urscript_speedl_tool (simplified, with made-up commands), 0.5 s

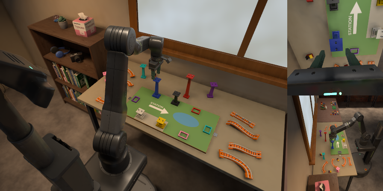R 62 710 926, 0 100 2, -52 1 -85, 60. Base. Camera 1706, -2 70 72, 100 2 0

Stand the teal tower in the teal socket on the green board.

speedl(in_tool([-0.176, -0.107, -0.019, -0.05, 0.01, -0.17]), a=5)
rq_move(116)
set_base([0.000, 0.000, 0.000])
